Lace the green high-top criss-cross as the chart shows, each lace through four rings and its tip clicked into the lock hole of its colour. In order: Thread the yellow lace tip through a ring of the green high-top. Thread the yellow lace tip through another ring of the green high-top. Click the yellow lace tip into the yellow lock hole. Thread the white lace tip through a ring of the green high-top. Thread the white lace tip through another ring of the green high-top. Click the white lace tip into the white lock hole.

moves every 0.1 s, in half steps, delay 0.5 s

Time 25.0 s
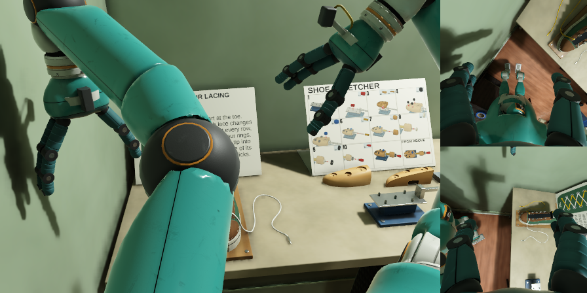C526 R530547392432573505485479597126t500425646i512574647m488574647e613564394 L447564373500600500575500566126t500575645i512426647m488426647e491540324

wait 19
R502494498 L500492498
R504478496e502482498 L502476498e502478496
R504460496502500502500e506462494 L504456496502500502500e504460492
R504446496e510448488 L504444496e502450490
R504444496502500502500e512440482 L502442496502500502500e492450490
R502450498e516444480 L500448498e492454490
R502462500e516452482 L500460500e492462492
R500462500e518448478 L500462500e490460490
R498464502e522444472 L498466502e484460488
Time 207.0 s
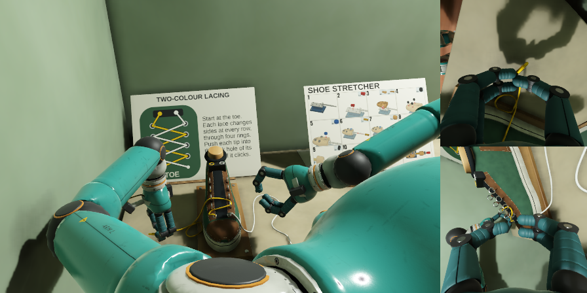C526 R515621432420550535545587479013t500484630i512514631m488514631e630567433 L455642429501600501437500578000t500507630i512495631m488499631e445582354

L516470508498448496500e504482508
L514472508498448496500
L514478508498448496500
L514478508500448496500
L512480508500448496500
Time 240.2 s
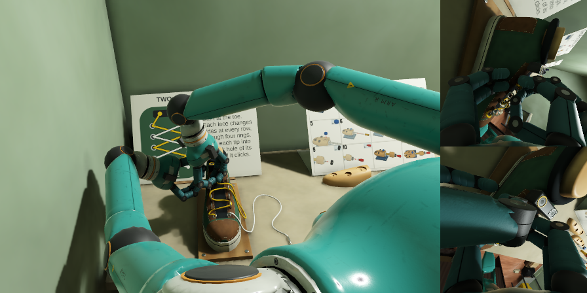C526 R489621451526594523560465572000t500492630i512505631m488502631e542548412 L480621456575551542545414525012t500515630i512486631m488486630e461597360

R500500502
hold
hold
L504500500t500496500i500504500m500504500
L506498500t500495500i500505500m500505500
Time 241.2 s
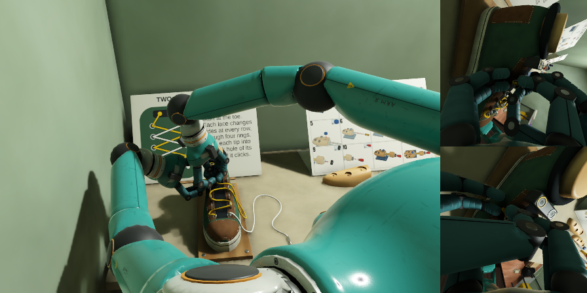C526 R489621451526594523560465572000t500492630i512505631m488502631e542548412 L484621455574552541547415523007t500513630i512488631m488488631e462599360

Lt500499498i500501499m500502499
Lt500498497i500501498m500504498
Lt500498498i500502499m500505499
Li500502499
hold
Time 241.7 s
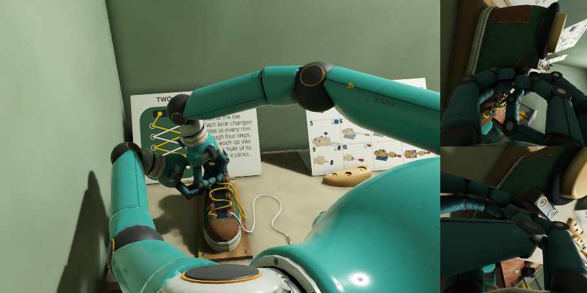C526 R489621451526594523560465572000t500492630i512505631m488502631e542548412 L484620455574552541547415523000t500509630i512495631m488490631e462599360

Lm500503498
hold
hold
Rt500500499i500500499m500501499 Lt500498499m500503499
Rt500496499i500506499m500508499 Li500502499
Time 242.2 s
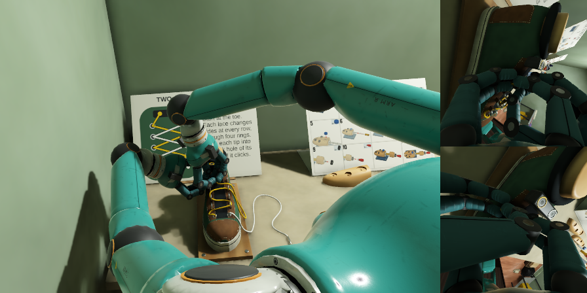C526 R489621451526594523560465572000t500492630i512505631m488502631e542548412 L483621455574553541547415523000t500508629i512497629m488492631e461599360

Rt500493500i500509500m500512500 L502498500t500497499
Ri500509500 Lt500497498m500504498
Rt500494501 Lt500496498i500503499
Rm500503500 Lm500505498
R500500498t500496501i500501500 Lt500495497i500503498m500506497
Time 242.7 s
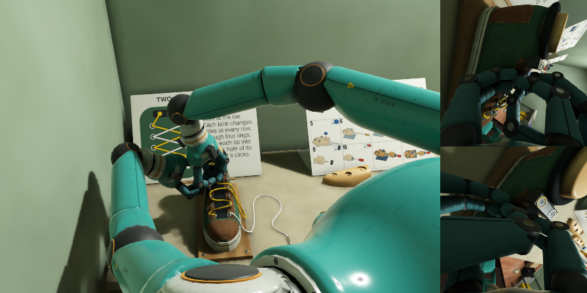C526 R489621451526594523560465572000t500491629i512506630m488503630e542548412 L484621455574553541547415523000t500507628i512497629m488492630e462599360

Li500504498
R500500500
hold
Rt500499501 L502498500m500506497
R500500500
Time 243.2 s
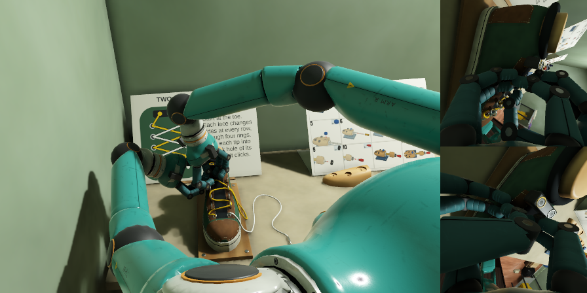C526 R489621451526594523560465572013t500484629i512514630m488514631e542548412 L484621455574553541547415523000t500506628i512498629m488492630e462599360

R502498498 L498500500
R504496498t500500501 L496502502
R506490496 L490500504t500496498i500502499m500505498
R510482492500500502500t500502499 L484500504t500498500i500501500m500503499
R520472490502498506500e534442515 L476502500498498502500t500499500i500500501
R532468491504496510500e552424519 L472508496494496504500
R538470497510490520500 L472508490490492512500i500501499
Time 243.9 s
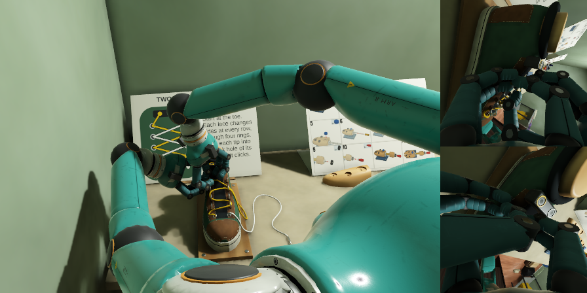C526 R489620451526594523560465572014t500483630i512514630m488514631e542547412 L483621455575552541547415523000t500506628i512498629m488493630e462598360

R538476503513484530500 L476508484484488516500t500497499
R538480507515480536500 L476508480482486520500
R536486507515478538500 L476510478480484522500
R530494503517478540500 L478510480478484522500
R526500498517478540500e586476517 L478510482478484522500
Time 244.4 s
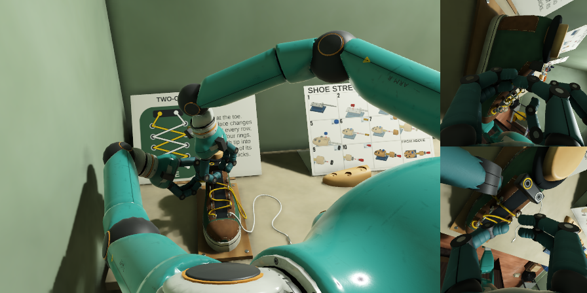C526 R495614449516594529560468573013t500484629i512514630m488514631e554530417 L477622455571557541550418529000t500507629i512498630m488493631e459596360

R522506496515478540500e591514536 L478508482478484520500
R520512496515478538500e599544548 L480510482480484520500
R518512498517478538500e605572552 L484512484480486520500
R518510498517478540500e611596548 L480514484480486520500
R518508500517480538500e605606536 L478516482478484522500
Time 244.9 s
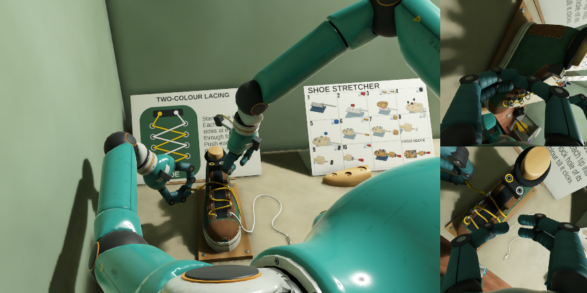C526 R503610451475587543554476580013t500485629i512514630m488514631e579516422 L470625449551577537558437551000t500506629i512498630m488493631e455598356

R514506502514486528500e580588521 L476522480478484524500
R508504502510490516500e550558509 L476530480478484522500
L472536478476482522500
L472536478478484522500t500498498
L470548474478484522500t500497498i500502499m500502499
